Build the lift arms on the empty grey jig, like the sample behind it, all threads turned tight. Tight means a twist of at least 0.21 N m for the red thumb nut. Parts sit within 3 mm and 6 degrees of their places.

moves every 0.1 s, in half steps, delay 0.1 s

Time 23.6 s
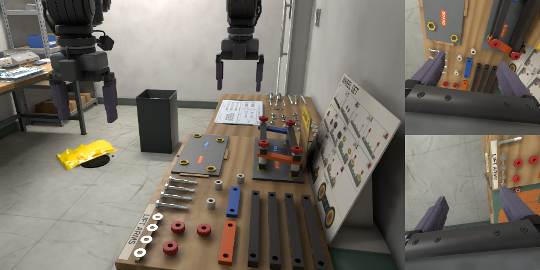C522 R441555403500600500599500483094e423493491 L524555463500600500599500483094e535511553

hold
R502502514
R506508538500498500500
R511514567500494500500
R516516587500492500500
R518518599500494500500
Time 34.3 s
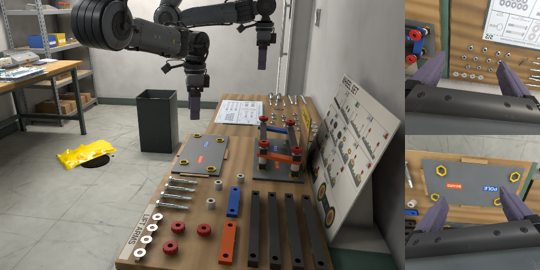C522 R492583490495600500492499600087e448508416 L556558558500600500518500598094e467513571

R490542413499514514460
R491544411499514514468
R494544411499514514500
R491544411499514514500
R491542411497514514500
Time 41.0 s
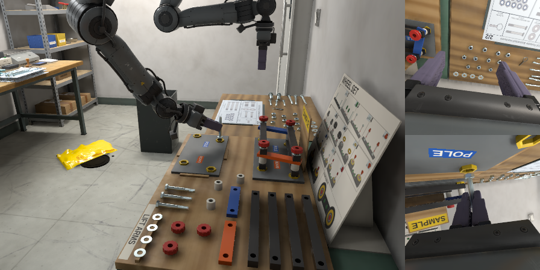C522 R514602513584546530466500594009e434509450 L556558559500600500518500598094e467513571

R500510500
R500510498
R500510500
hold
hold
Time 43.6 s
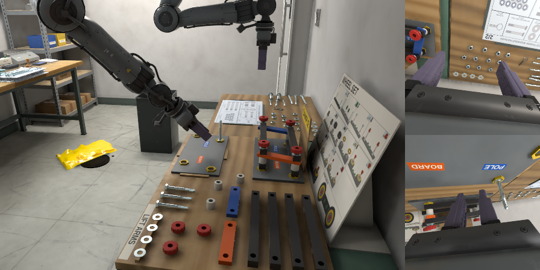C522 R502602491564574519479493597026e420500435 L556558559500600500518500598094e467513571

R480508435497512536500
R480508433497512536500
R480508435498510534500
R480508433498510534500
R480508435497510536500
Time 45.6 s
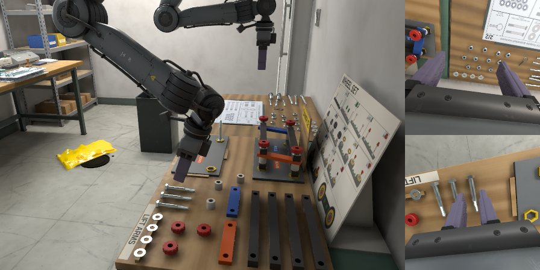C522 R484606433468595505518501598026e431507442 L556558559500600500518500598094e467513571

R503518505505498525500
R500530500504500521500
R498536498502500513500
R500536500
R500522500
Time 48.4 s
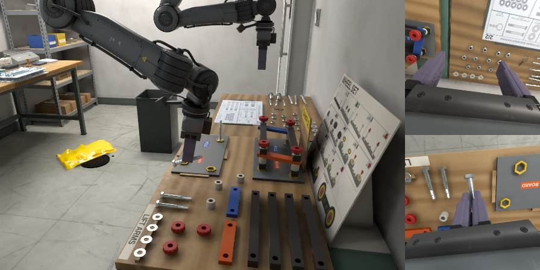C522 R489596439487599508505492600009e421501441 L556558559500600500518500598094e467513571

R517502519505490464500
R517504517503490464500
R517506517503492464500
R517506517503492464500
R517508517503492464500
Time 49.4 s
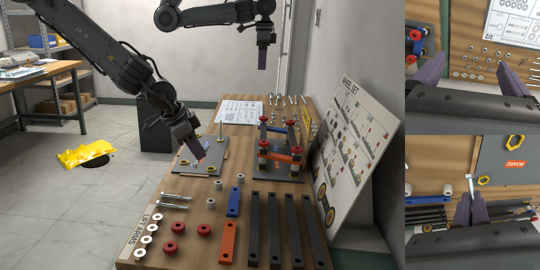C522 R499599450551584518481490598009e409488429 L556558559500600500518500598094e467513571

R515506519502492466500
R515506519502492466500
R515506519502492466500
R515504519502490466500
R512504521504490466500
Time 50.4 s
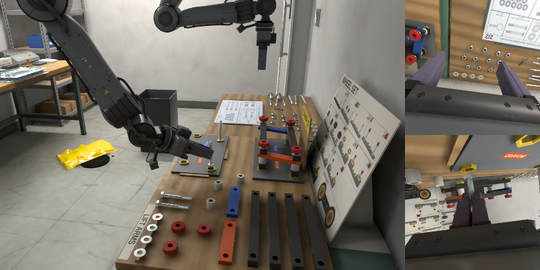C522 R505602459584545531465500594009e418497431 L556558559500600500518500598094e467513571

hold
R500506500
R500512500
R500512500
R502510500
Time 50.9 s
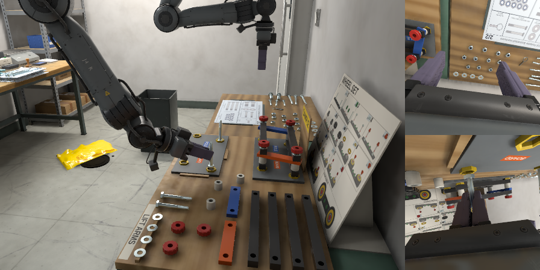C522 R505603459584546531465500594009e419497431 L556558559500600500518500598094e467513571

R500510498
R500508500
R502506500
R500502500
hold
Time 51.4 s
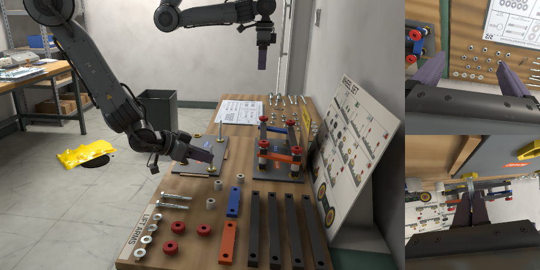C522 R505605459584545531465500594009e420499431 L556558559500600500518500598094e467513571

hold
R500502500500500500517
hold
hold
hold
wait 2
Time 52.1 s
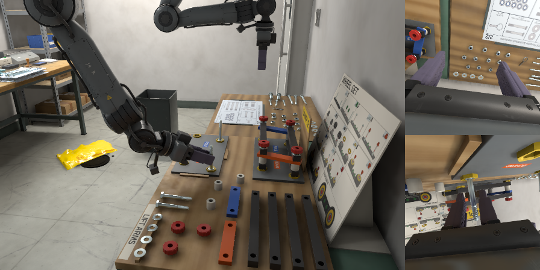C522 R505605459584545531465500594026e421499431 L556558559500600500518500598094e467513571

R493490497500500502500
R476476487
R464474477498504512500
R467482471497508524500
R475494471498510532500
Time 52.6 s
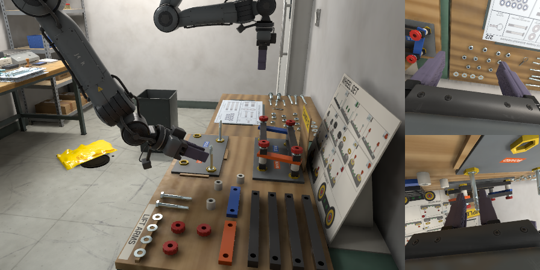C522 R499601454580554528468498595026e413492429 L556558559500600500518500598094e467513571

R483502470498510534500
R487508471498510534500
R487510471498510534500
R487510471496510534500
R487508471495510536500
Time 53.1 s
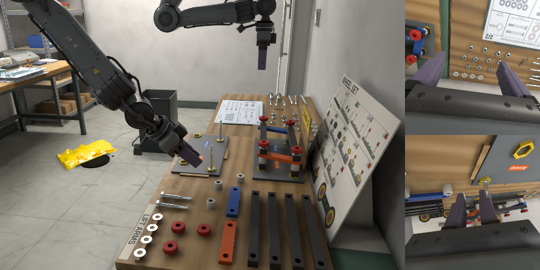C522 R495602447563575520478492597026e409487428 L556558559500600500518500598094e467513571

R487508471497510536500
R487508473498510534500
R487508473496510534500
R487508473495510536500
R487506473497510536500
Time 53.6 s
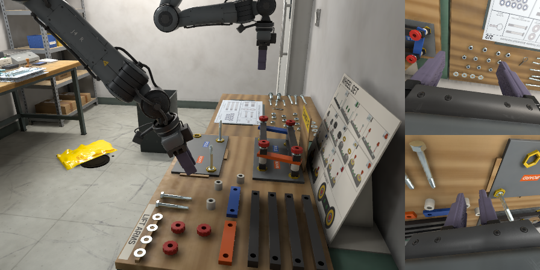C522 R491604439536592513491490599026e410487426 L556558559500600500518500598094e467513571

R485506473497512536500
R485506473498510534500
R486504475498510534500
R485504473495510536500
R485504473495510536500
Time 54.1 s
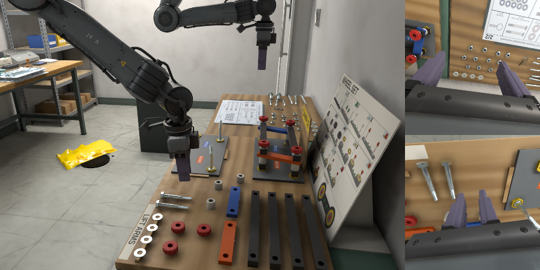C522 R487606432505600508504492600026e415493424 L556558559500600500518500598094e467513571

R485504473497510536500
R485502473497510536500
R486502477498510532500
R487502481499508528500
R492502488498506520500
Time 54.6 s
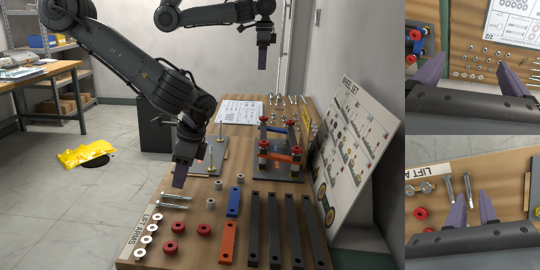C522 R483606425474596506515498599026e428504432 L556558559500600500518500598094e467513571

R497500495
hold
hold
hold
hold
R500502498501500515500
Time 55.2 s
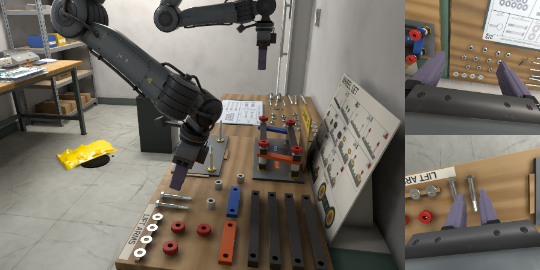C522 R482606424468595506517500599026e432507436 L556558559500600500518500598094e467513571

R500506498503500525500
R504518503505500525500
R498530502504500521500
R498536500502500513500
R500536500
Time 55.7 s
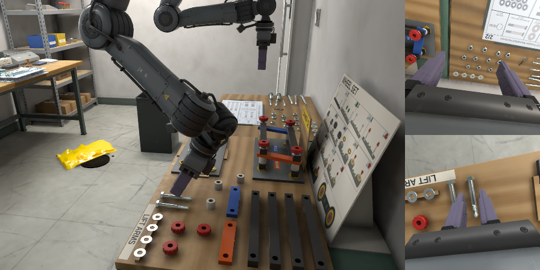C522 R482611424451587509517500599026e445513439 L556558559500600500518500598094e467513571

R500522500
R500506500500500500500
R500500500
R500500500500500500474
hold
hold
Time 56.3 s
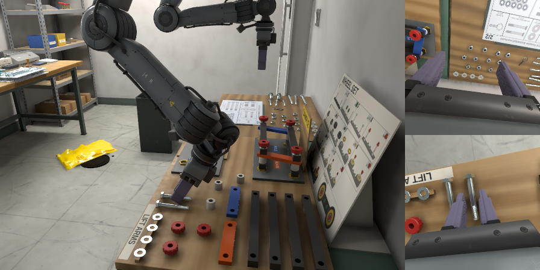C522 R482615423450586508517500599026e448513434 L556558559500600500518500598094e467513571

R500502500
hold
hold
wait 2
R502480511501500494500
R503458525502498488500
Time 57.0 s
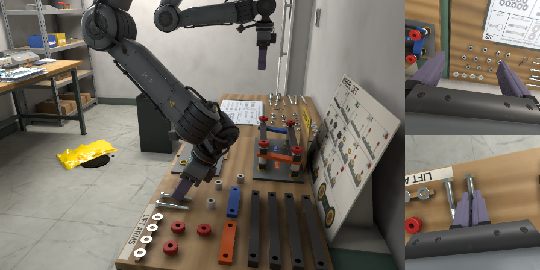C522 R482615424451587508517500599009e448513434 L556558559500600500518500598094e467513571

R502448545502494480500
R506448562501492472500
R509452573502492466500
R510458575503492464500
R510462575505490464500
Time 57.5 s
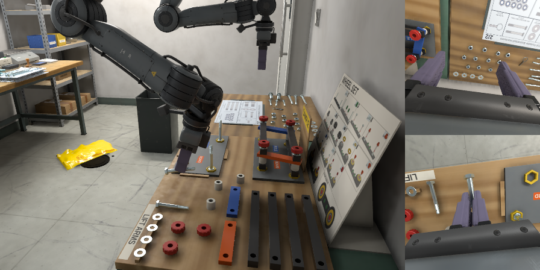C522 R484601439473596507510495599009e430506441 L556558559500600500518500598094e467513571

R511466580505490462500
R511468581505492462500
R507470579505492462500
R508474577505490462500
R508478577505490462500
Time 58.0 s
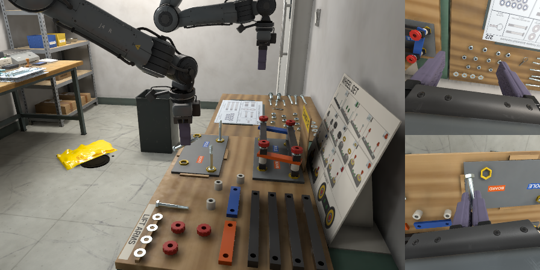C522 R487592461506599511499489599009e418491416 L556558559500600500518500598094e467513571

R508484575503492464500
R508490575501492464500
R508496575501490464500
R510500575503490464500
R510506577503492462500
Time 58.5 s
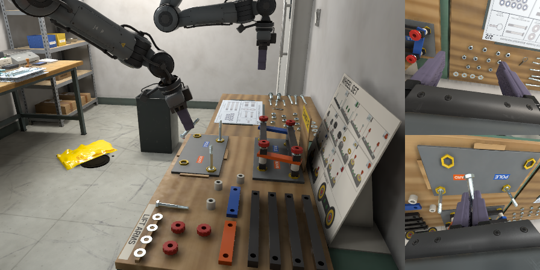C522 R489589481538591515486489598009e418492417 L556558559500600500518500598094e467513571

R508510577503492464500
R507516579505490464500
R510522577505490464500
R508526577503492464500
R505528578503492464500
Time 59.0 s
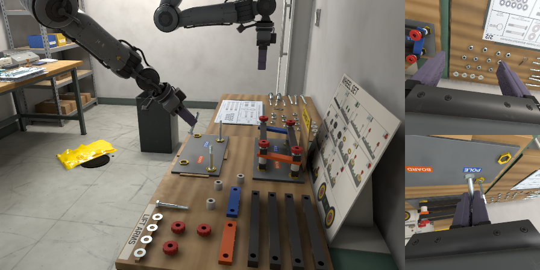C522 R492594503565572522475493597009e419497431 L556558558500600500518500598094e467513571

R505530580505490464500
R506530574504490466500
R505524560503492472500
R501518547502494480500
R499510524500498490500
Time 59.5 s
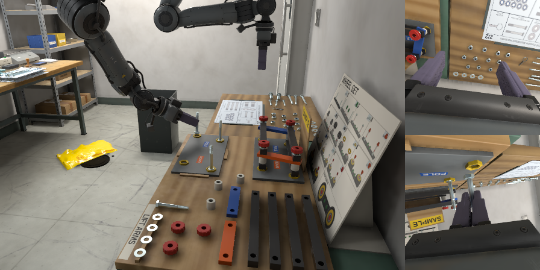C522 R493601523583547530466499594009e430506457 L556558559500600500518500598094e467513571

hold
hold
hold
hold
hold
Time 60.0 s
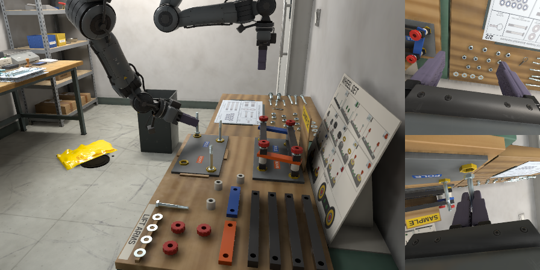C522 R493602524583546530466500594009e431506458 L556558559500600500518500598094e467513571

R500506500
R498510500
R500512502
R500510502
R502510500
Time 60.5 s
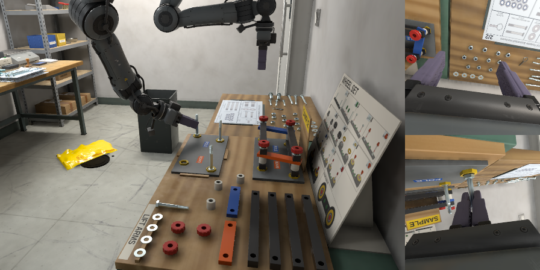C522 R493604524583547530466500594009e432506460 L556558559500600500518500598094e467513571

R500510498
hold
hold
R500502500500500500517
hold
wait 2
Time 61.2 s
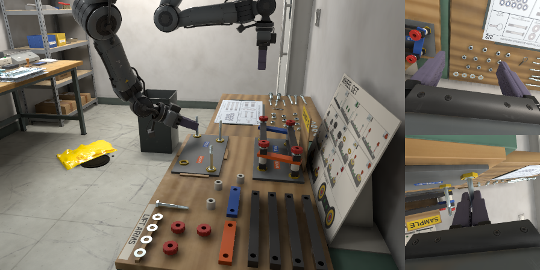C522 R493605524584546530466500594009e434507462 L556558559500600500518500598094e467513571

hold
hold
R498496500
R483482493
R468470478499500504500
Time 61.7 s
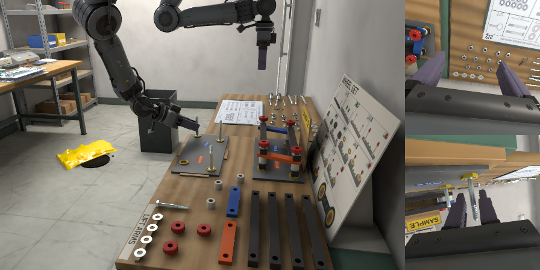C522 R493604524583546530466500594026e432506460 L556558559500600500518500598094e467513571

R467476447499504516500
R478488421497508526500
R489498406496510532500
R494506405497510536500
R498510406497510536500e485480420
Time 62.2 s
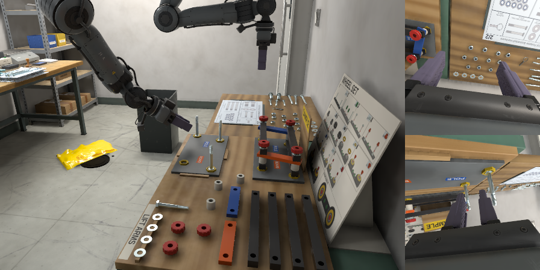C522 R487600508575561525471496596026e421501442 L556558559500600500518500598094e467513571

R498510406498512534500e494482426
R496510406498512534500e495480432
R496510406497510536500
R496510406495510536500
R496508406495510536500
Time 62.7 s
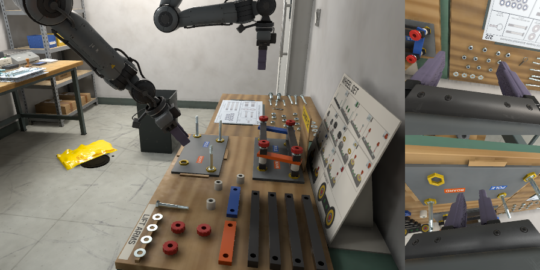C522 R485603482552583517483491598026e419495422 L556558559500600500518500598094e467513571

R493508407497512536500
R496508406497512536500
R495508407497510536500
R495506407497510536500
R493506407497510536500
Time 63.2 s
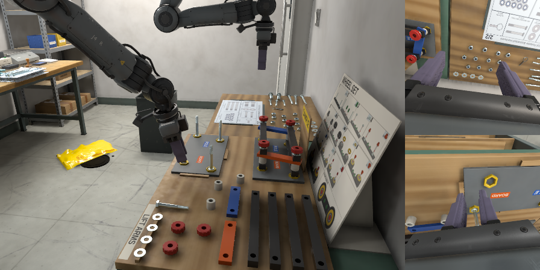C522 R484605456523597510497490599026e422490407 L556558559500600500518500598094e467513571

R493506407497510536500
R493504407497510536500
R493504407497510536500
R493504409497510538500
R492504415497510536500
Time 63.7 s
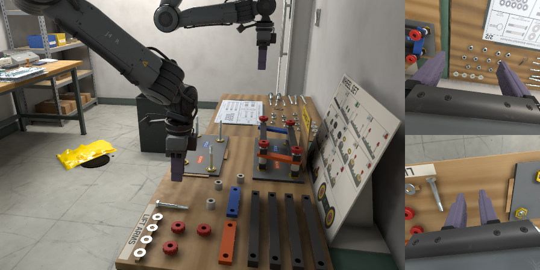C522 R482606428487599506510496599026e432494402 L556558559500600500518500598094e467513571

R494502434499510528500
R495502452498506522500
R496502477500502512500
hold
hold
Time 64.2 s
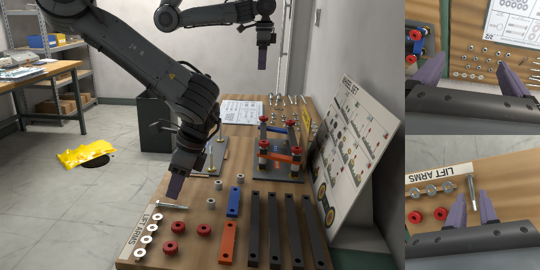C522 R481606414468595505516500599026e440499402 L556558559500600500518500598094e467513571

hold
R500500500
hold
R498502500500502508500
R498504498503502519500
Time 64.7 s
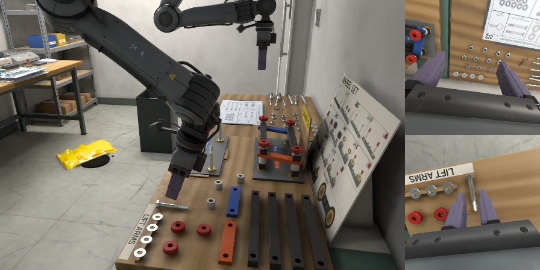C522 R481607414467594506517500599026e440499402 L556558559500600500518500598094e467513571

R502512498505500525500
R500524500504500523500
R500532500503500517500
R498536500
R500528498
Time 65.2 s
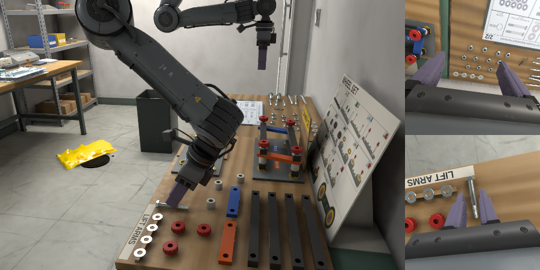C522 R481612413451587509517500598026e455506406 L556558559500600500518500598094e467513571

R500514500
hold
hold
R498500500500500500474
hold
R500502500
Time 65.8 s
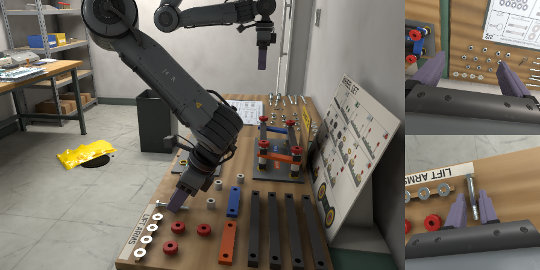C522 R481615413451587509517500598026e458507407 L556558559500600500518500598094e467513571

hold
hold
hold
hold
hold
R500476502
